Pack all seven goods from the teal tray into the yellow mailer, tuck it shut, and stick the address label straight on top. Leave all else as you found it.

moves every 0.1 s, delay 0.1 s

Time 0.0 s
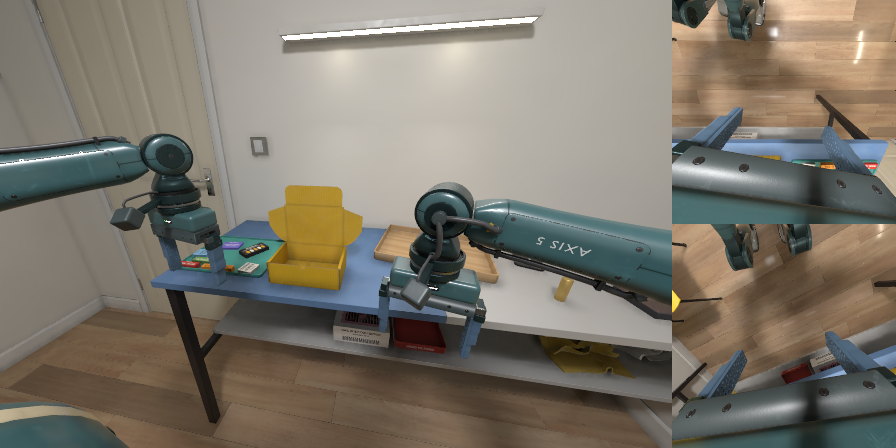C521 R537573316500600500408500540110e596528272 L435558340499600500408499539110e386515285 E523521

hold
R500498500 L500498500
R500492500e500492500 L500492500e500492500
R500484500e500483500 L500483500e500483500
R500477500e500478500 L500477500e500478500
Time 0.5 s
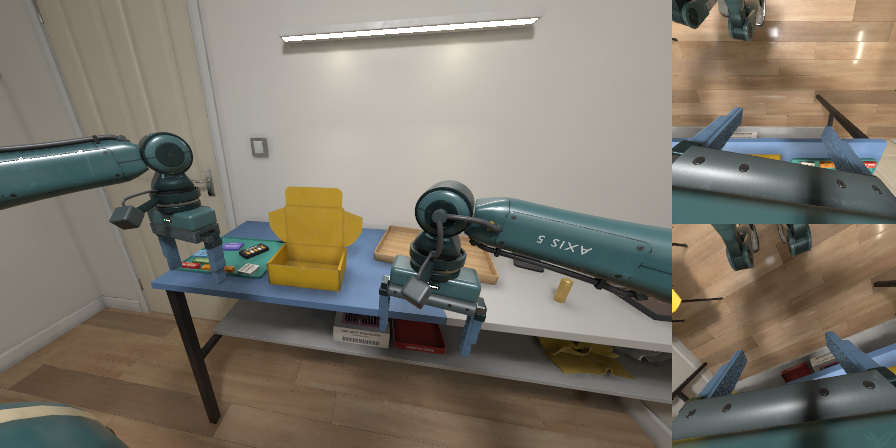C521 R537572316500600500408500540110e596529272 L435557340499600500408499539110e386516285 E523521

R500473500e499476500 L500474500e501476500
R500475500e499477500 L500475500e501477500
R500480500e500480500 L500479500e500479500
R500481500e500480500 L500481500e500480500
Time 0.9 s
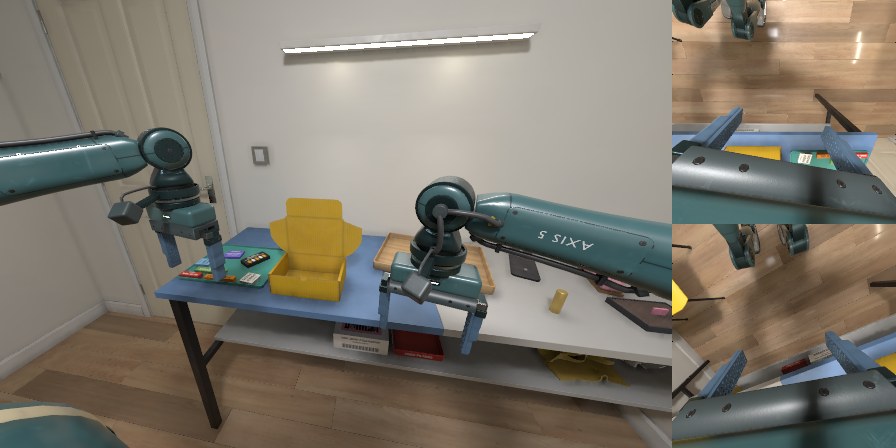C521 R537571316500600500408500540110e595527272 L435556340499600500408499539110e386514285 E523521

R500480500e500480500 L500481500e500480500
R500480500e500480500 L500480500e500480500
R500483500e500481500 L500483500e499481500
R500489500e501485500 L500489500e498485501
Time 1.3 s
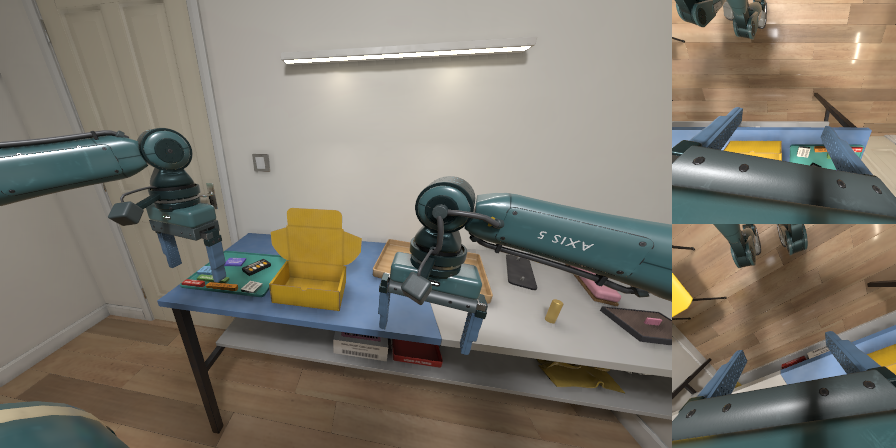C521 R536572316500600500408500540110e595528272 L435557340499600500408499539110e386516285 E523521

hold
hold
L500500500
R500498500
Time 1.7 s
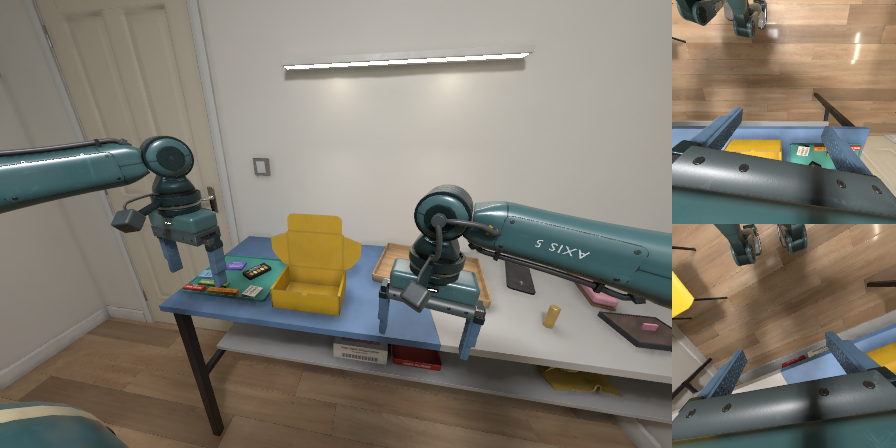C521 R537573316500600500408500540110e596528272 L435558340499600500408499539110e386516285 E523521

hold
hold
B501502500
B503506500
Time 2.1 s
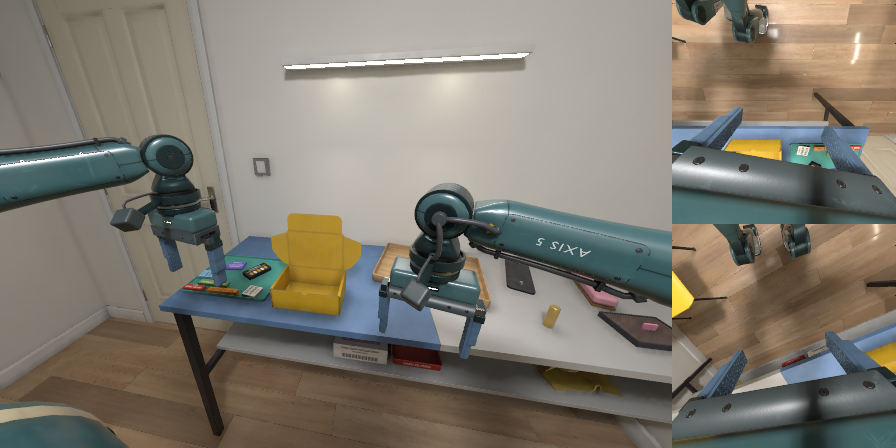C521 R536573316500600500408500540110e596528272 L435558340499600500408499539110e386515285 E523521

B506510500
B508513500
B509516500
B511519501
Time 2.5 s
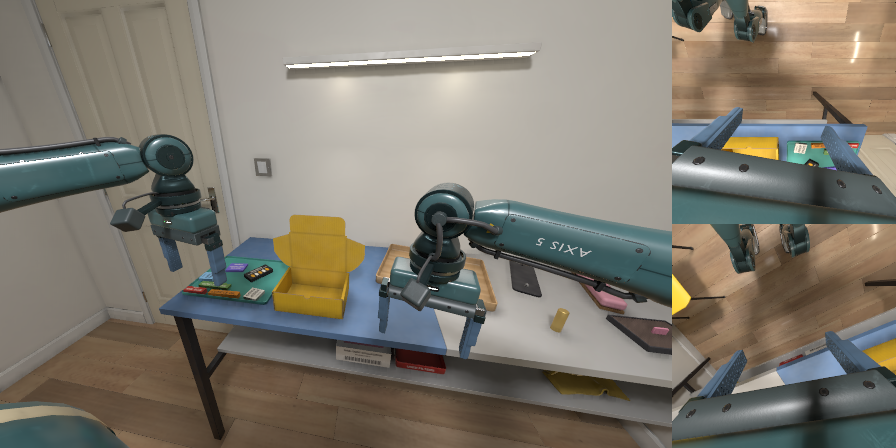C521 R537573316500600500408500540110e596528272 L435558340499600500408499539110e386515285 E523521

B513522501
B515524500
B516527500
B518530501
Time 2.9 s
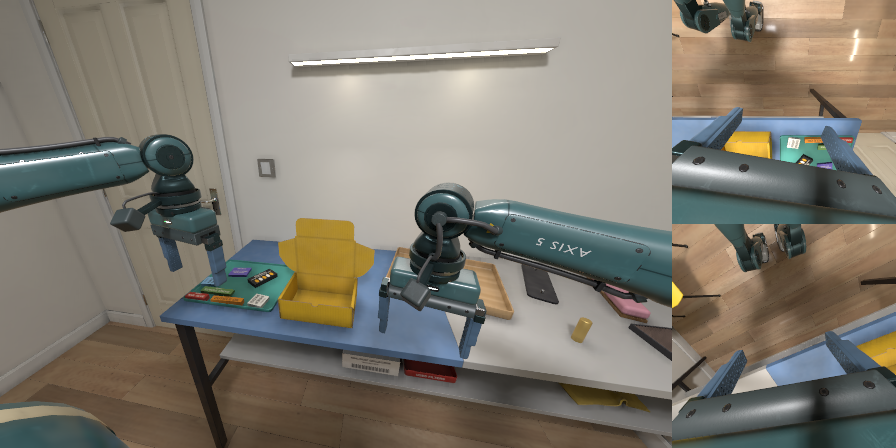C521 R536573316500600500408500540110e597528271 L435558340499600500408499539110e387515284 E523521

B519532501
B520534501
B520535500
B521536500
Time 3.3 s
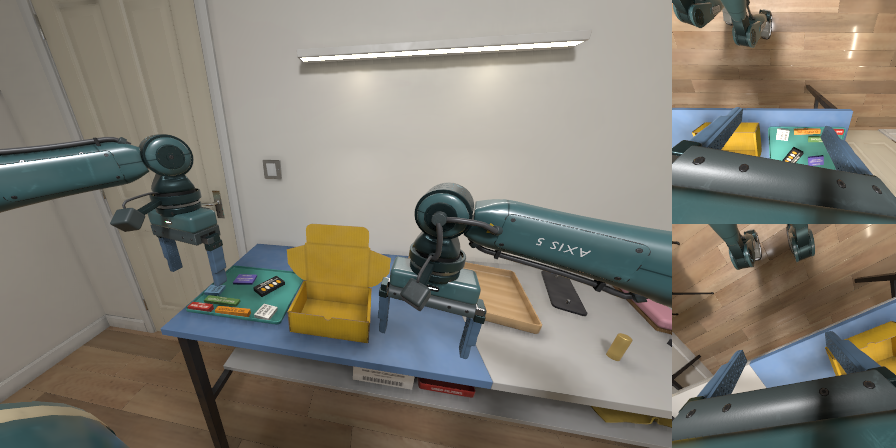C521 R537573316500600500408500540110e597528270 L435558340499600500408499539110e387515283 E523521

B522538501
B523538501
B523538501
B522538501
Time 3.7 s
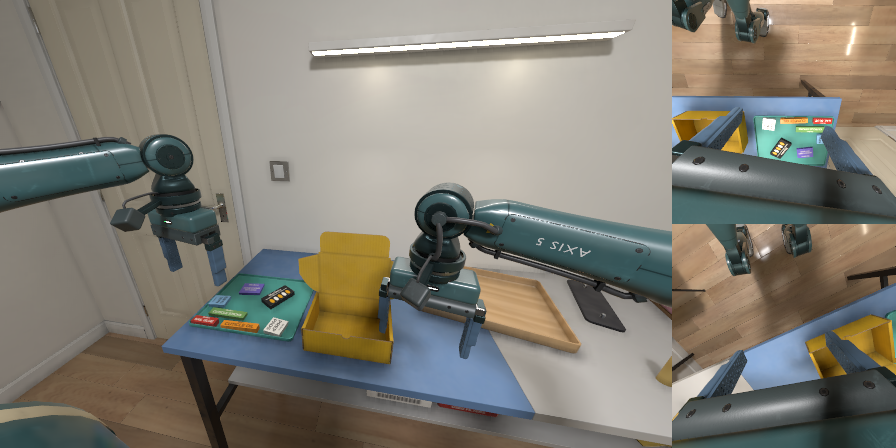C521 R537573316500600500408500540110e597528270 L435558340499600500408499539110e387515283 E523521

B522538501
B522538500
B522537500
B521535501
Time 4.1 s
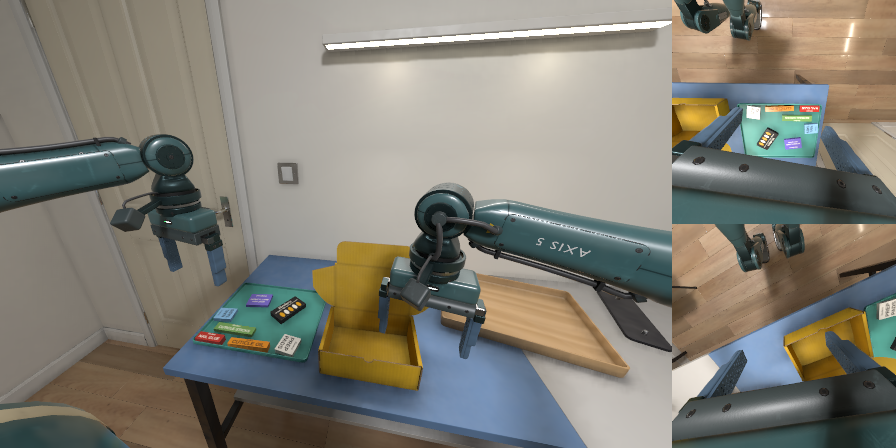C521 R537573316500600500408500540110e596528272 L435558340499600500408499539110e386515285 E523521

B520533501
B519532501
B517530500
B516528500
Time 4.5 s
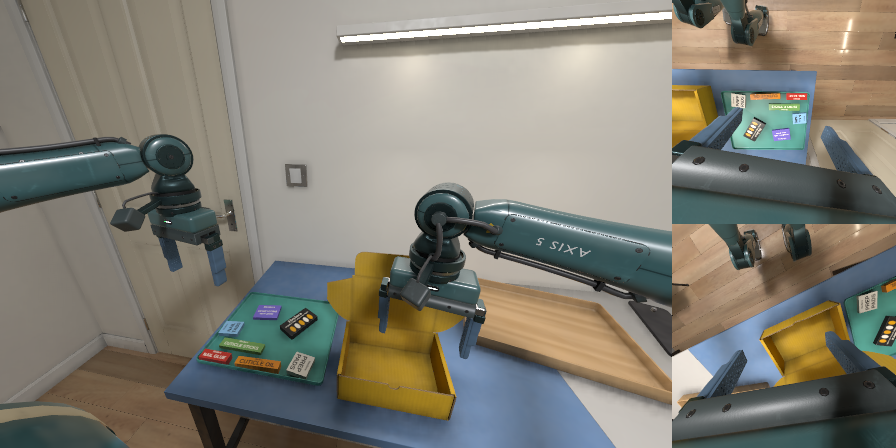C521 R537573316500600500408500540110e597528271 L435558340499600500408499539110e387515283 E523521

B514525501
B513522501
B511519500
B510516500
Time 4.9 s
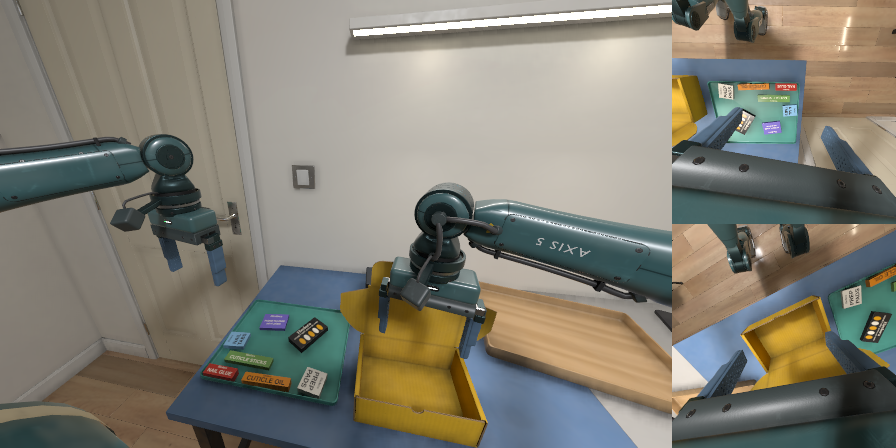C521 R537573316500600500408500540110e596528271 L435558340499600500408499539110e387515284 E523521

B508512500
B506509500
B503506500
hold
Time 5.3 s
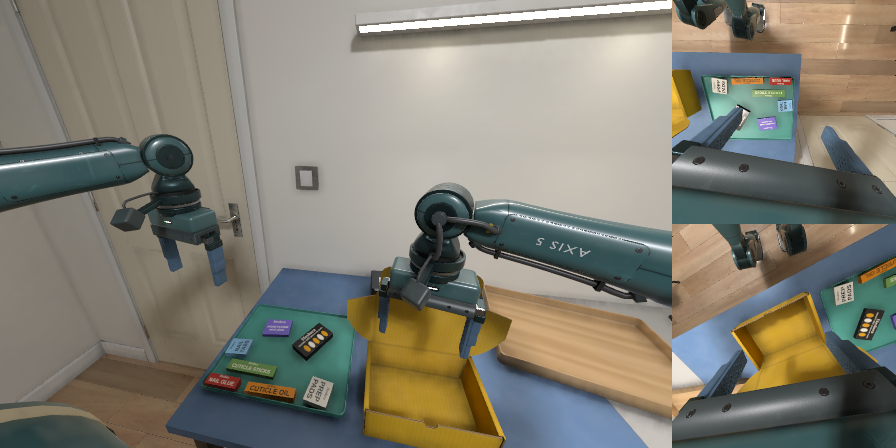C521 R537573316500600500408500540110e596528272 L435558340499600500408499539110e386515285 E523521

hold
hold
hold
hold
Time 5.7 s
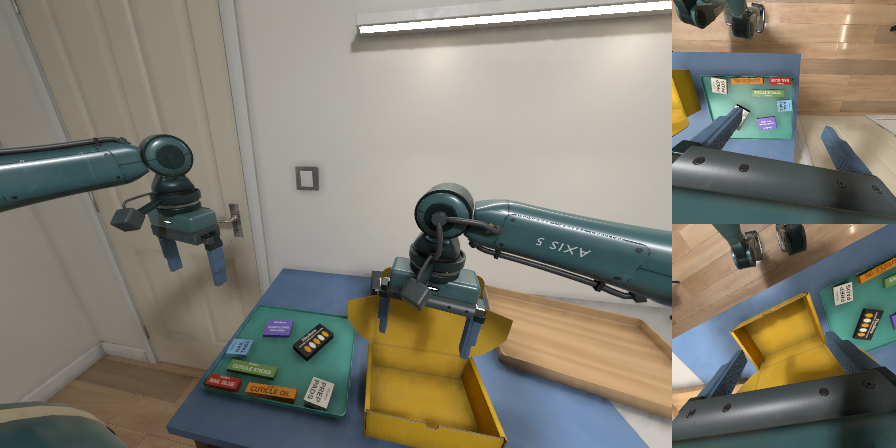C521 R537573316500600500408500540110e596528272 L435558340499600500408499539110e386515285 E523521

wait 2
E498507
E491528
E482554
E477571
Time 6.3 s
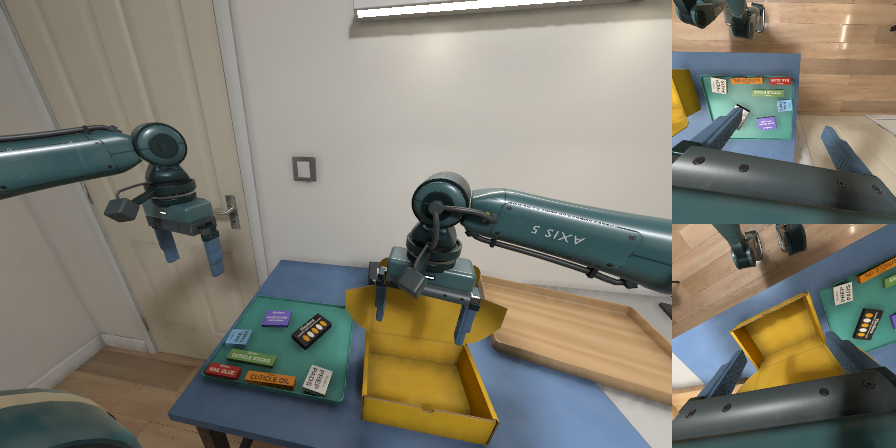C529 R532570319500600500407500536110e594524277 L430555338499600500406499534110e383512281 E520529

E479566
E486543
hold
hold
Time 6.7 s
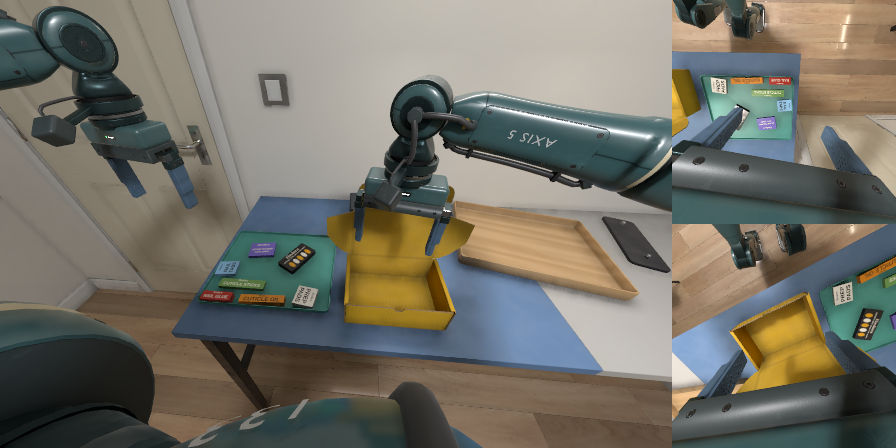C540 R527565323500600500405500530110e590520285 L424551336499600500404499529110e380508276 E517540

hold
hold
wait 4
L498501500500499499500
L497502499500498499500
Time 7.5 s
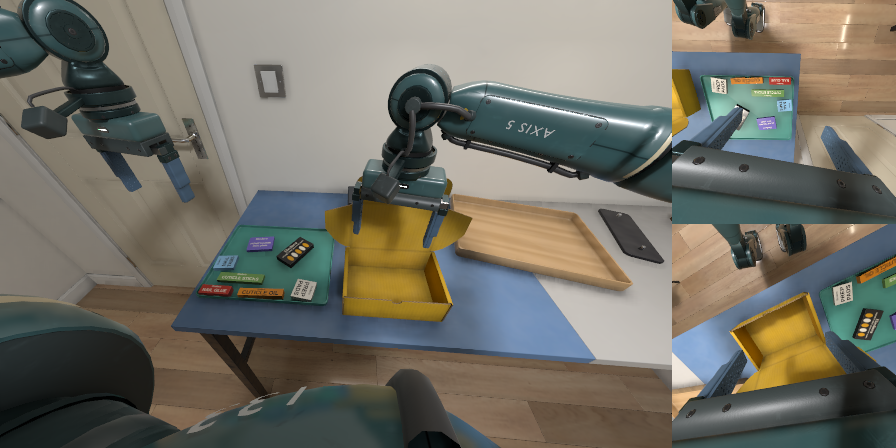C540 R527565323500600500404500530110e590520285 L423551335500600500404500528110e380508275 E517540

L495504499500497499500e497503496
L494505499500496498500e497504495
L494506498500496497500e496507494
L494507498500495497500e495509494
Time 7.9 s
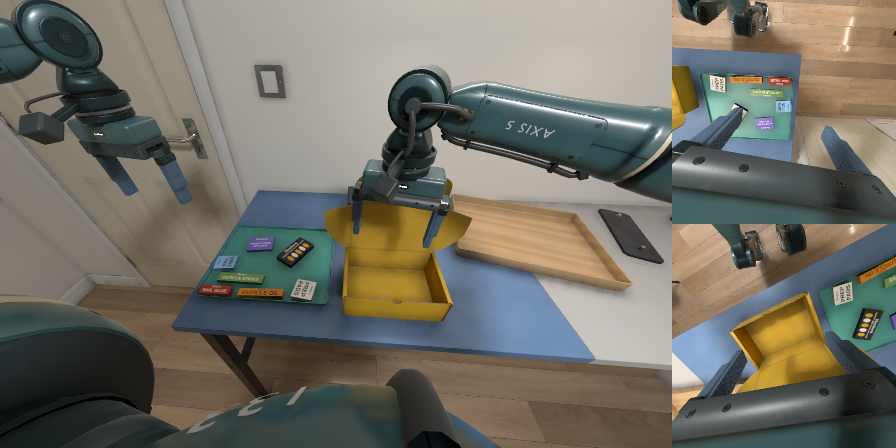C540 R527565323500600500404500530110e590520285 L421552335502600500403502523110e378511273 E517540

L494508498499495497500e494510494
L494510498499495496500e494513495
L495512499499494496500e494514495
L497514499499494495500e494517496
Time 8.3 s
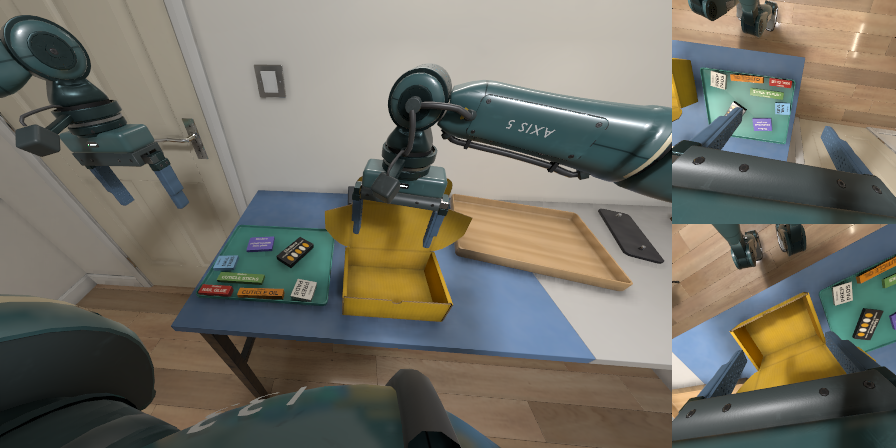C540 R527565323500600500404500530110e590520285 L418557334509600499401509514110e376516271 E517540

L499515499499495495500e495517497
L501515499498495495500e496518500
L504516500498495495500e496519500
L508517501498496494500e498519504
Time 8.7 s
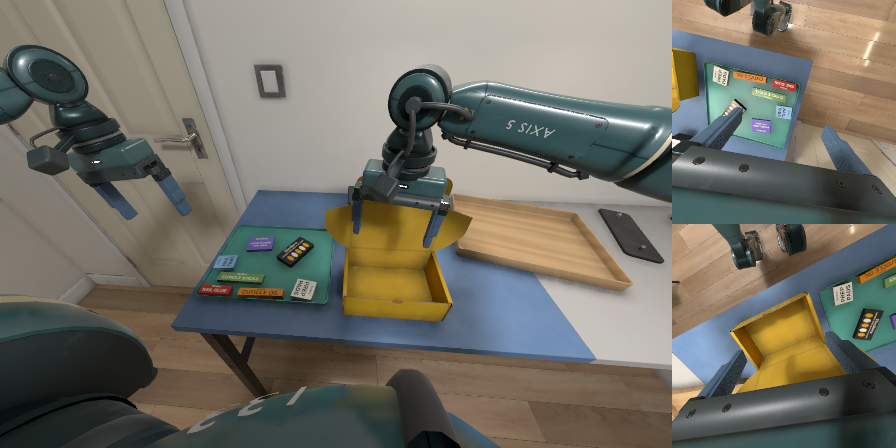C540 R527565323500600500404500530110e590520285 L418564334517599498402517506110e374524270 E517540

L511517501498498494500e499520506
L514516502498499495500e500519509
L517515503498499496500e501517512
L519514504498499497500e503514513
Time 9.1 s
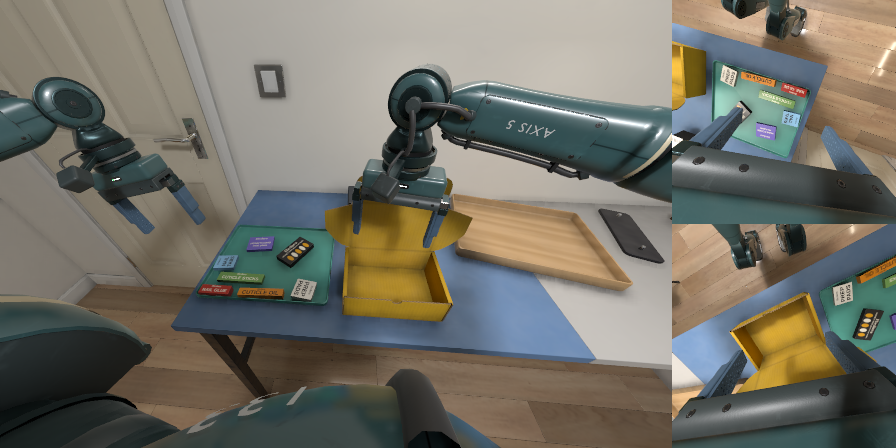C540 R527565323500600500404500530110e590520285 L425571335525597495403525503110e374533274 E517540

L521513504498500497500
L523511504498502498500
Re500500499 L524509504499502499500e507509518
Re499500500 L523507504499502500500e507502517
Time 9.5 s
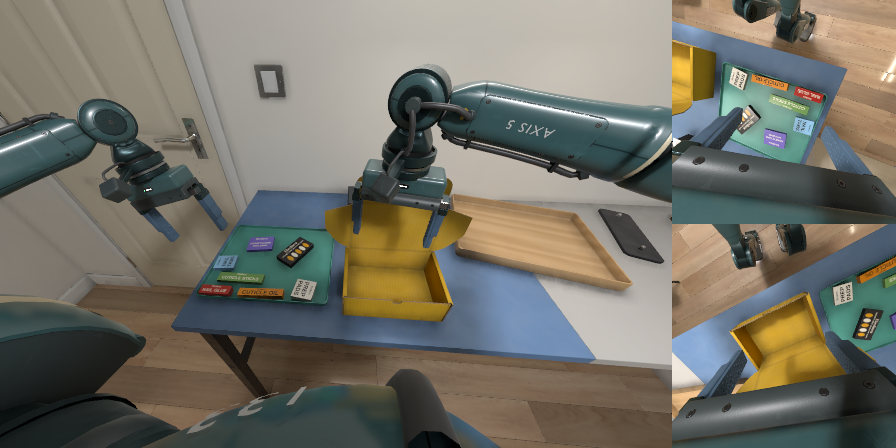C540 R527565323500600500404500530110e590520285 L434576336528596492404528504110e376538281 E517540

L524505504500503501500e507500518
Re500501500 L523504504500503502500e510498520
L520503504500503503500e509495518
Re500500500 L517501504501503504500e509493516
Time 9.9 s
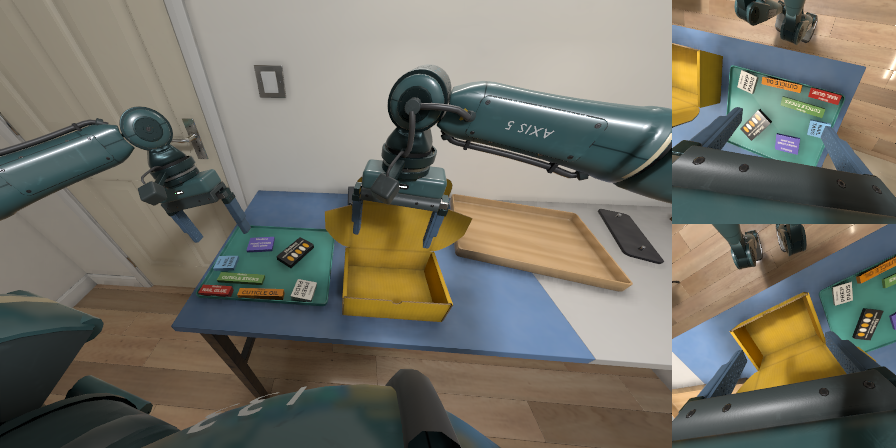C540 R527566323500600500404500530110e590521285 L444578338524597491403525508110e380538289 E517540

Re499500500 L515501503501503505500e509490515
L512499504502502505500e509490513
L509498504502501505500e508487510
L507498504502501506500e508486510
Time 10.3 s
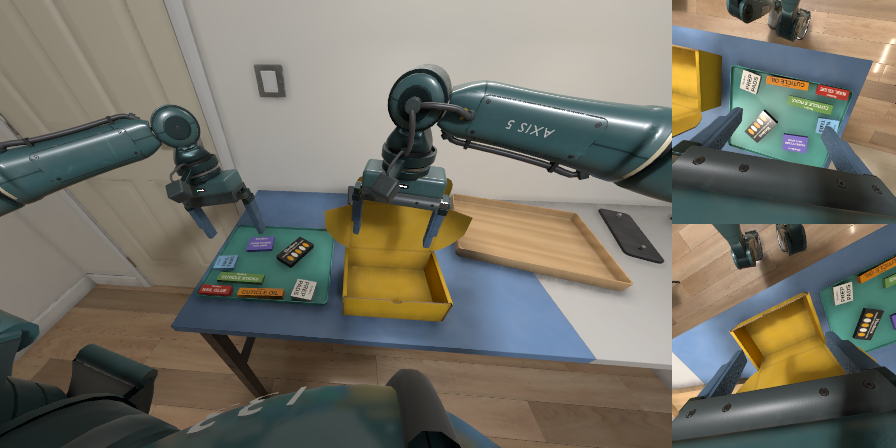C540 R527565323500600500404500530110e590520285 L449578340518598492402518511110e384532295 E517540

L505497504502501506500e508486509
L503498503502500505500e506487506
L501497503503500505500
L500497503503500505500e505489504
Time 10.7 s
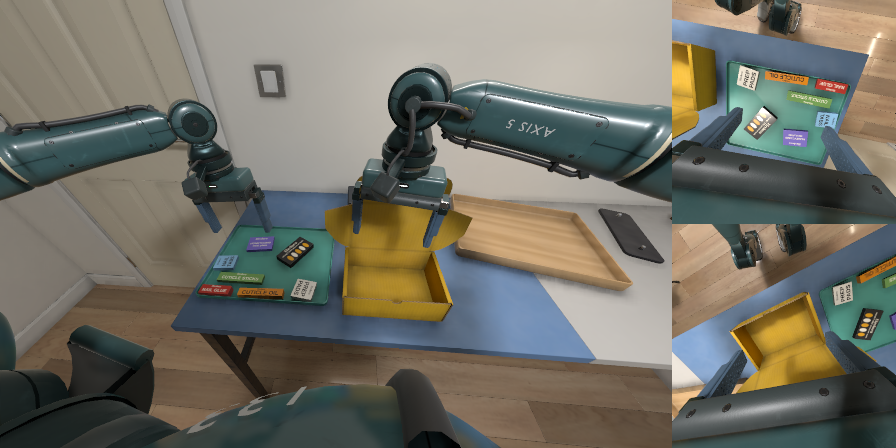C540 R527565323500600500404500530110e590520285 L451577341508600496401508513110e387527298 E517540

L499497504502499505500e505486503
L499497503502499504500e504489502
L498497502502499503500
L498498502501500502500e502493500
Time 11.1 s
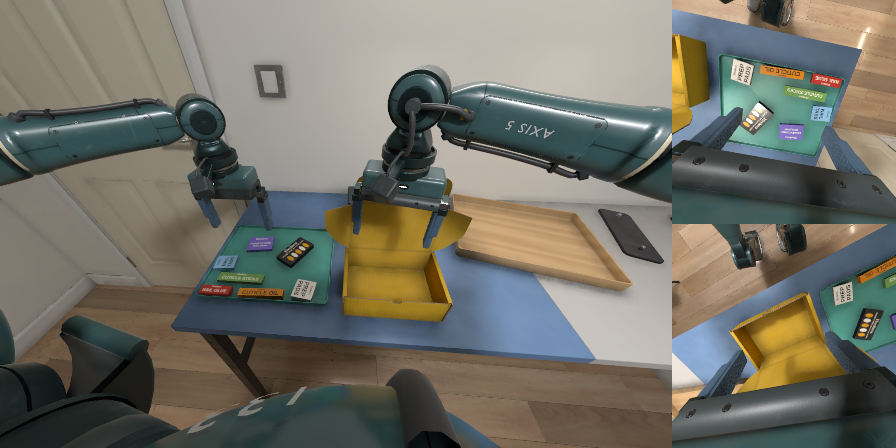C540 R527565323500600500404500530110e590520285 L450575343502600499401502511110e389523299 E517540

L499499501501500502500e502493500
hold
hold
R501500500 L501501501500501500500
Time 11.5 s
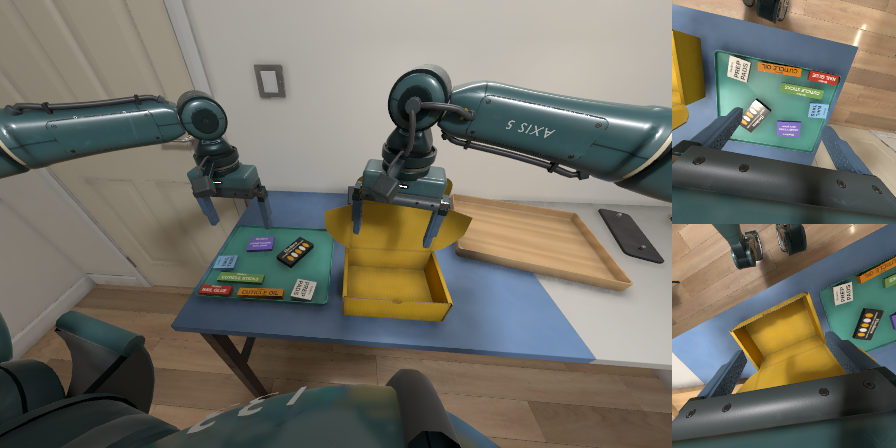C540 R527565323500600500404500530110e590520285 L450575343500600500401500511110e389521299 E517540

R510500500500503500500 L506508506500504500500
R522499501500507500500 L513516513500509500460
R535499502500511500500 L520525520500514500460
R544499503500514500460 L525532525500517500460
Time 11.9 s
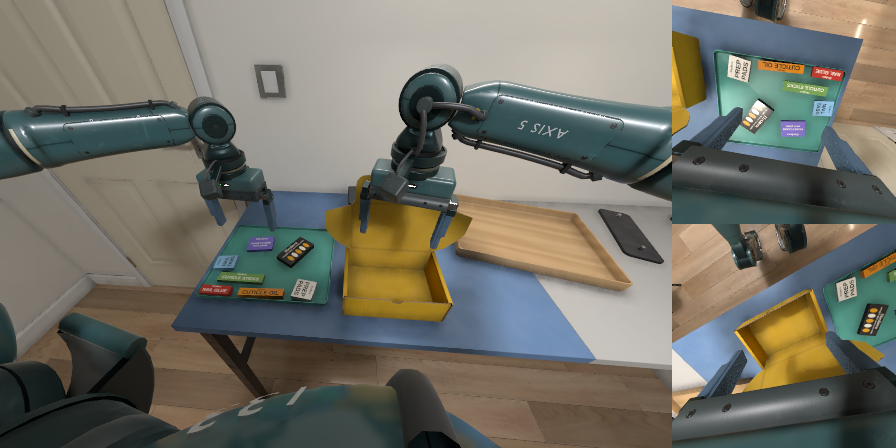C540 R533565323500600500407500536110e597520282 L454580347500600500402500521106e395521305 E517540

R549499502500515500460 L528536527500519500465
R549499502500516500460 L528536527500520500500e534506527
R549498503500516500460 L527537526500519500500e535509525
R550498503500515500460 L525536524501517499500e531515521
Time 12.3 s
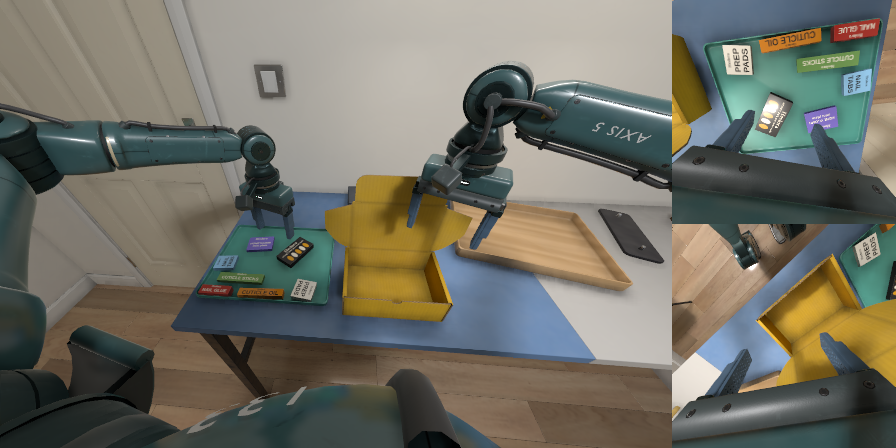C540 R554564324500600500418500557087e610522272 L466595359499600499412500548070e409524317 E517540

R550498502500515499460 L516533515501511499500e522513514
R549498502500516499460 L506526506e511510507
R549498502500516500460 L501514501501501500500e504507503
R549499502500515500466
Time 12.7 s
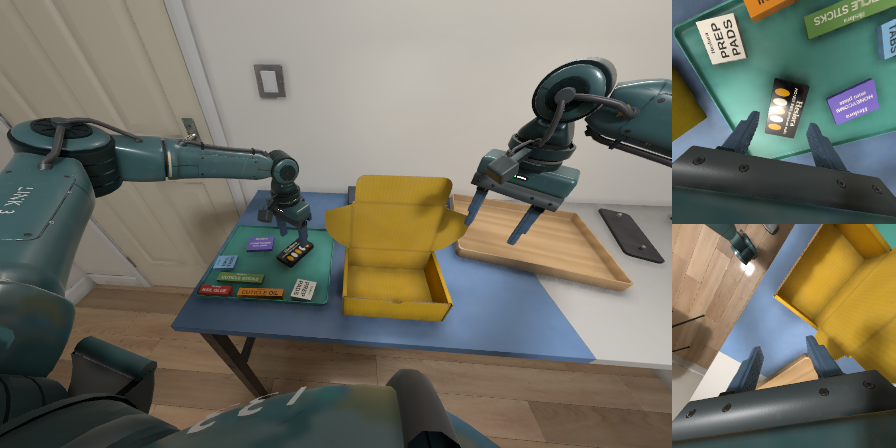C540 R579564324500600500436500577047e619523262 L472609364500600500419500559066e416529321 E517540

R548498503500515500500
R546498502500515500500
R536499502500511499500
R525500501500508499500
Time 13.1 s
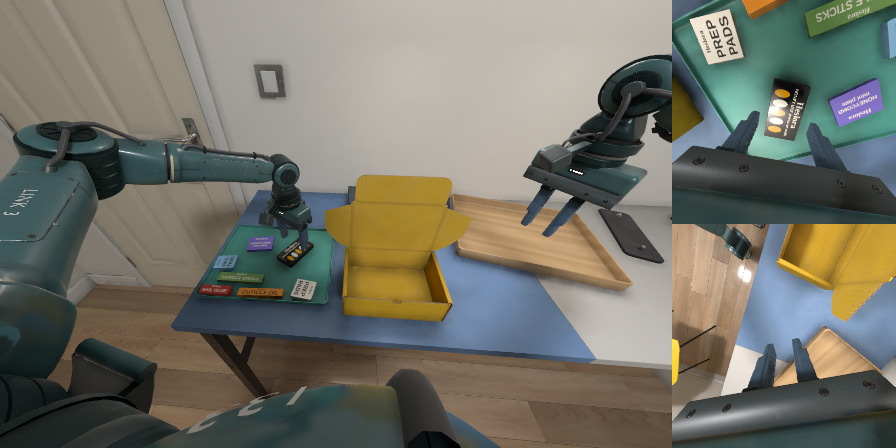C540 R598563325500600500454500589022e623524256 L472609364500600500420500559066e415529321 E517540

R513500501
hold
hold
hold
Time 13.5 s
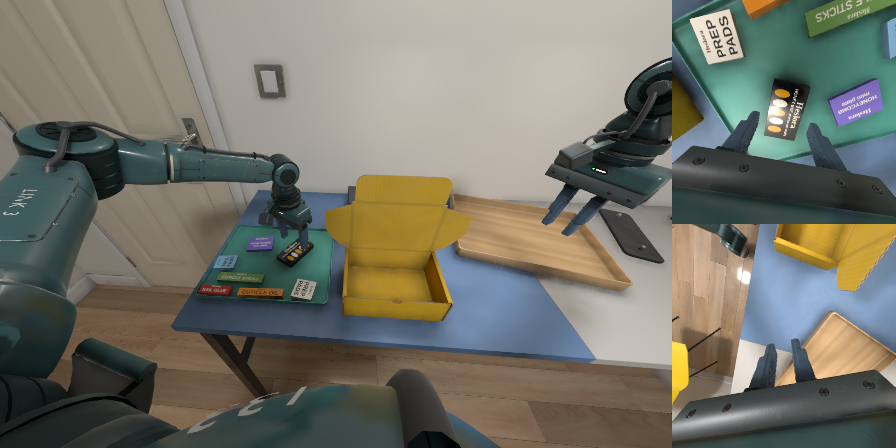C540 R602563325500600500457500590022e623524255 L472609364500600500419500559066e415529321 E517540

hold
L500507501
L500515502500499500500
L499520501
L499520500500499499496
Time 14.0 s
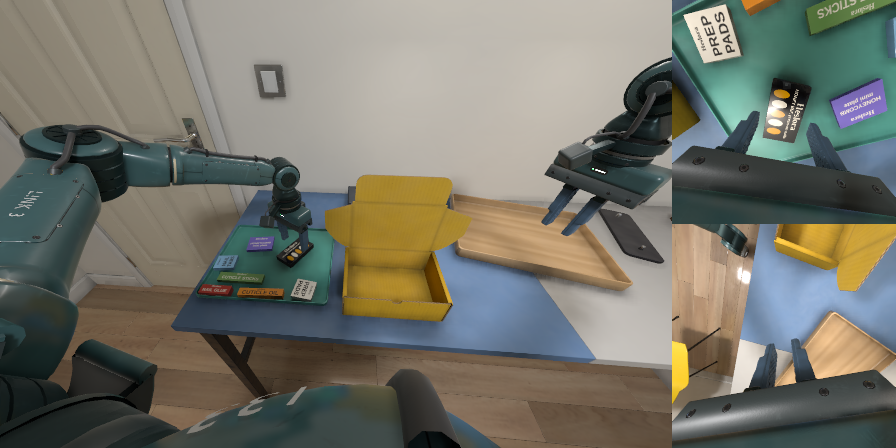C540 R602563325500600500457500590022e623524256 L471613364500600500419500559066e416532321 E517540

L500518500
L501514501500500500496
L501508500
L500503500500500500496
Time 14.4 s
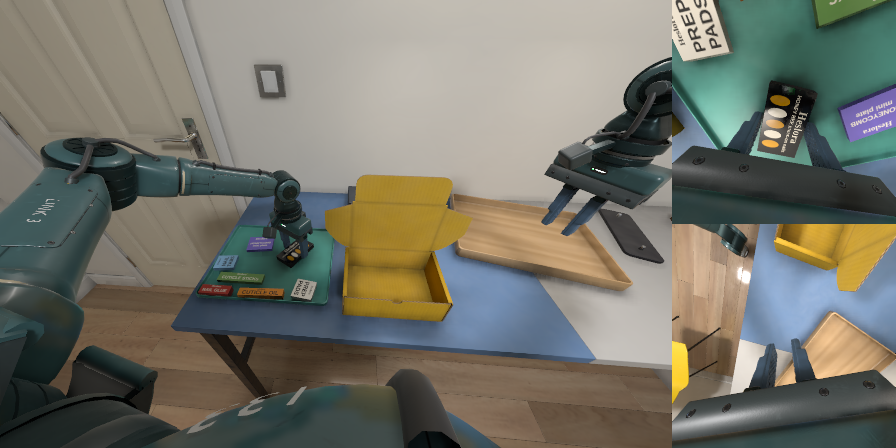C540 R602563325500600500457500590022e623524255 L472620364500600500419500558059e418535322 E517540

hold
L499500500500500500496
R500500500
L500500500500500500496
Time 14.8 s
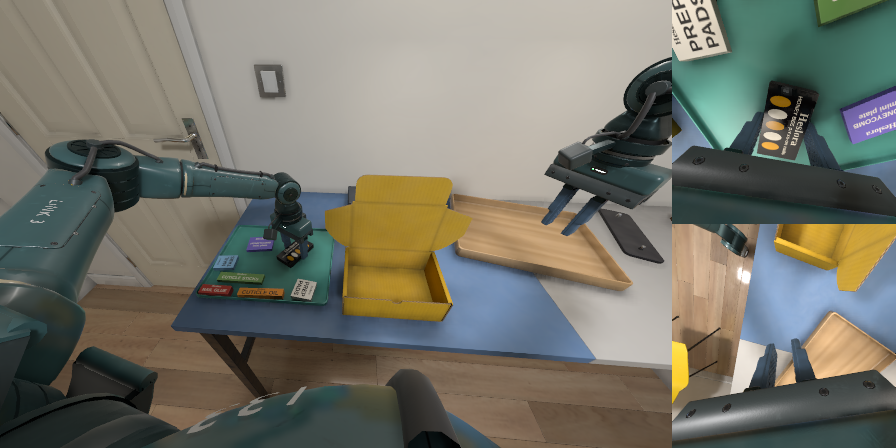C540 R602563325500600500457500590022e623524256 L471620364500600500419500558055e417535322 E517540

hold
hold
L500488500
L500476498e495486497
L498467488500499500500e488481493
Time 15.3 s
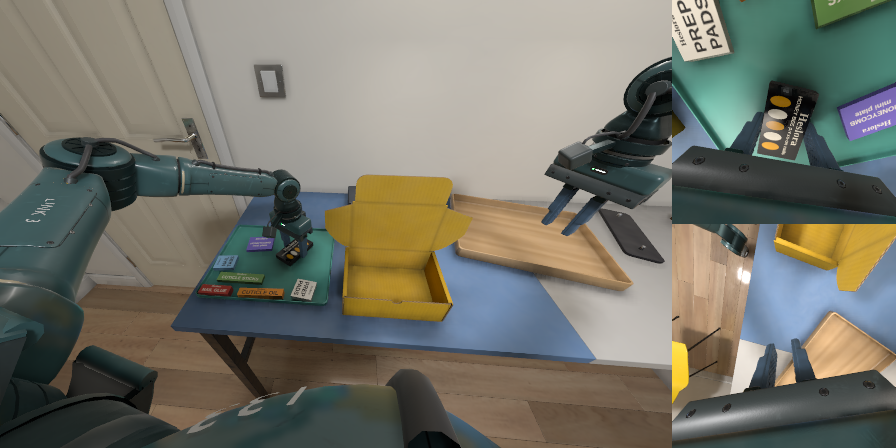C540 R602563325500600500457500590022e623524255 L471613363500600500419500558055e416532321 E517540

L498465476500498501500e482481489
L504470465500496501500e483484489
L513479457499493500500e491487493
L524485458499491500500e504489500
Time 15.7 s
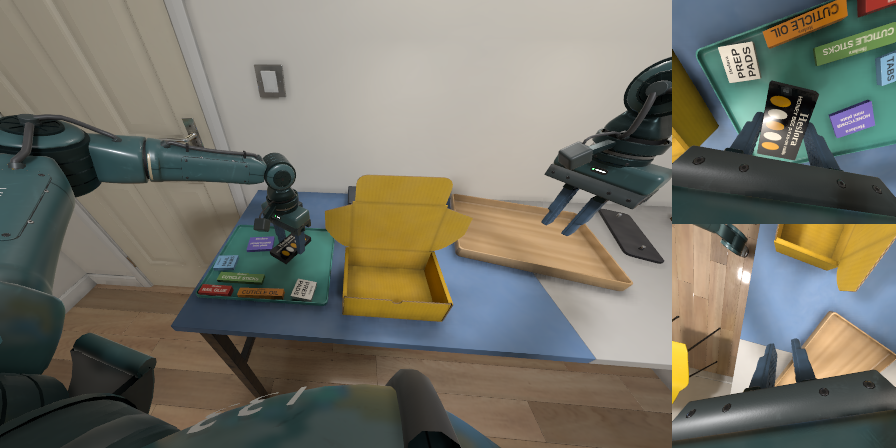C540 R602563325500600500457500590022e623524256 L473602350500600501415500553055e410525317 E517540

L534489462499490500500e517490507
L543492470499490500500e527491512
L547494478499490500500e538493515
L550496485499490500500e544495515
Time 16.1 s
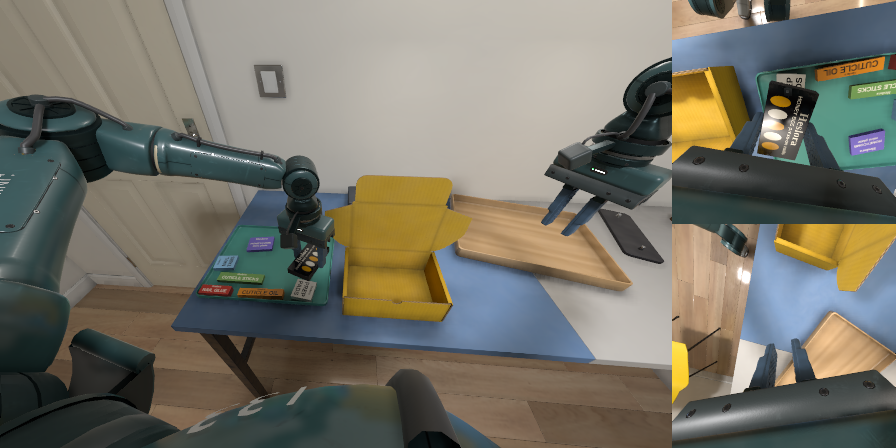C540 R602563325500600500457500590022e623524256 L494598336499600500407499538055e421521322 E517540

L553498490500491499500e547498513
L553499494500491499500e549500510
L553499497500491499500e550502507
L553500499500492500500e551504504
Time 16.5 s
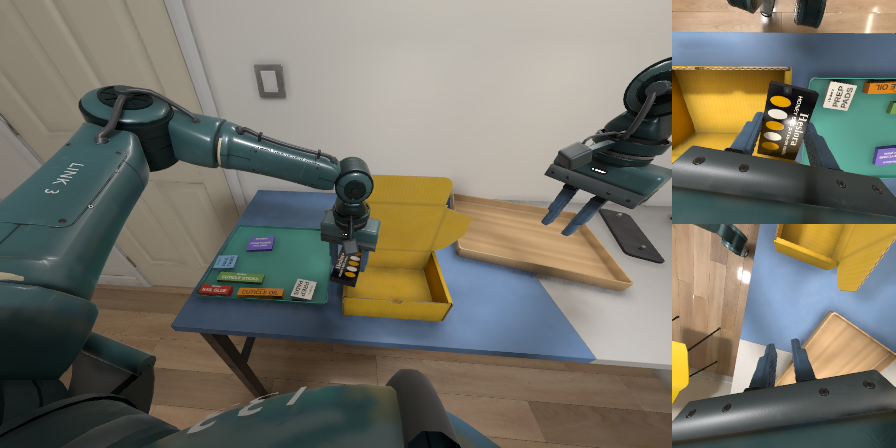C540 R602563325500600500457500590022e623524256 L517598333500600499403500524055e443520326 E517540

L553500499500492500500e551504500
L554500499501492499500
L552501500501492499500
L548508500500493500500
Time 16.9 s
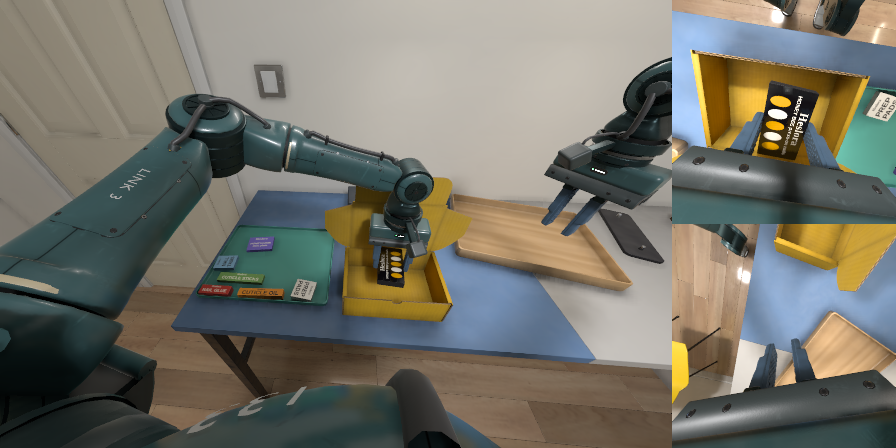C540 R602563325500600500457500590022e623524256 L538598333500600500401500514055e466524325 E517540

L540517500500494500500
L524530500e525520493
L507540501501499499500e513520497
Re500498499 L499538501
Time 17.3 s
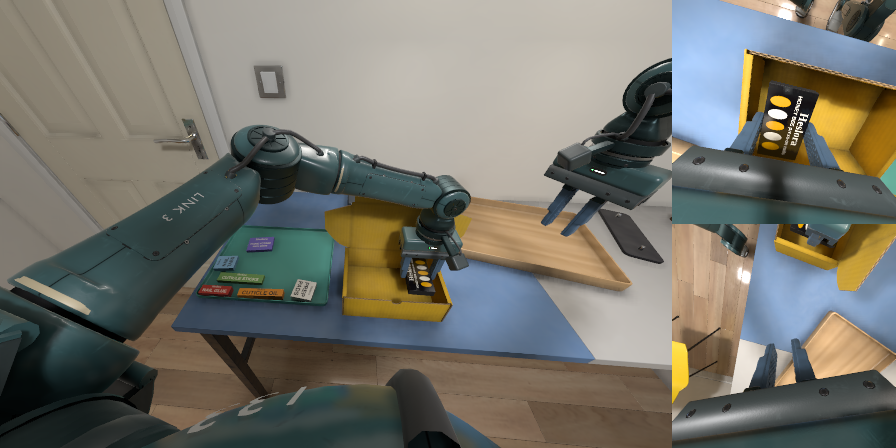C540 R602563325500600500457500590022e623524256 L549612333500600500400500508053e479532321 E517540

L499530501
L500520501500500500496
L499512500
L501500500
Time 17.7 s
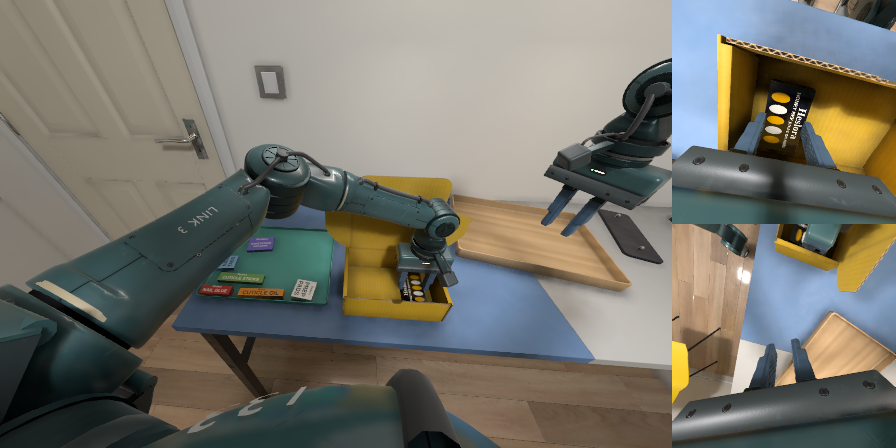C540 R602563325500600500457500590022e624524256 L549617333500600500400499508048e480537321 E517540

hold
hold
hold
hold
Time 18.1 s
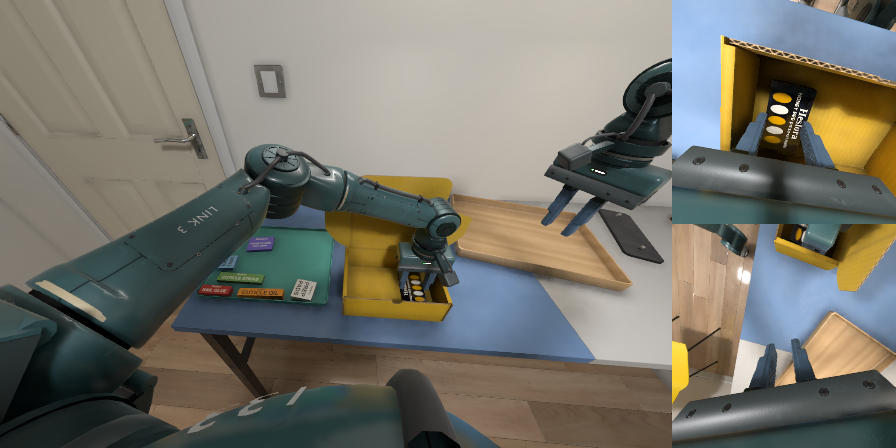C540 R602563325500600500457500590022e623524255 L549617333500600500400500508047e480537321 E517540

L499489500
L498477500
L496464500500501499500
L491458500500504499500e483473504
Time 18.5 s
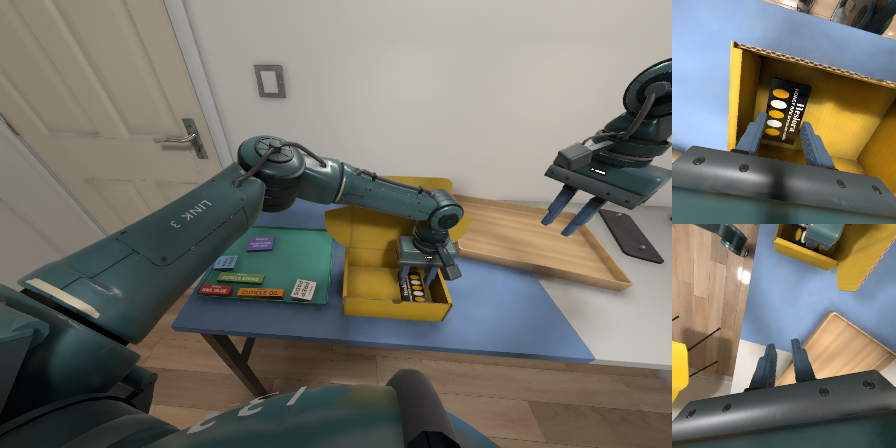C540 R602563325500600500457500590022e623524255 L548606333501600500400501509047e477532322 E517540

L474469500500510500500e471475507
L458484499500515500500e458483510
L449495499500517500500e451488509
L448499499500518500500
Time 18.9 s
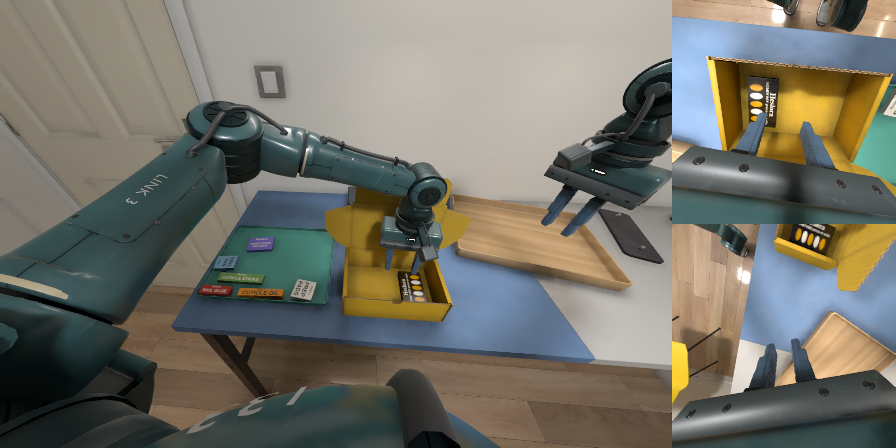C540 R602563325500600500457500590022e623524255 L530599332501600500405501531047e460523326 E517540

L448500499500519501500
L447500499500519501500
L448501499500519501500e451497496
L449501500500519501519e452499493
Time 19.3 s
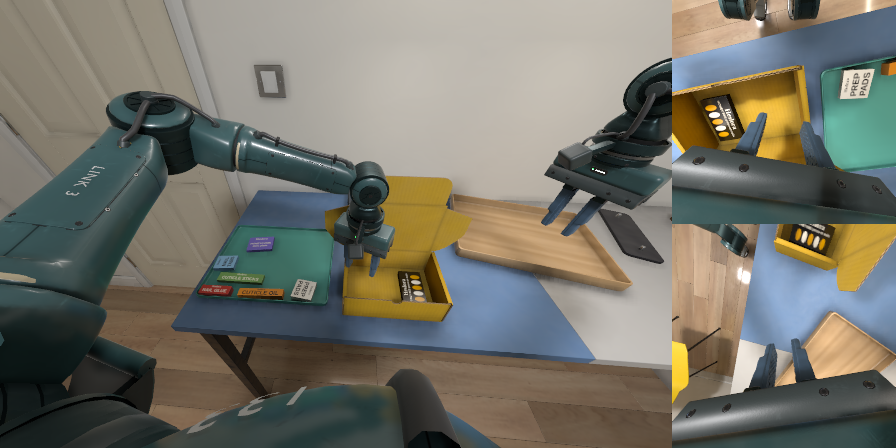C540 R602563325500600500457500590022e623524255 L507599332501600501418500557047e438521326 E517540

L449501504499520500500e453502490
L449503510500522500500e454503487
L453505518500524501500e459504486
R500500500 L456506524500526501500
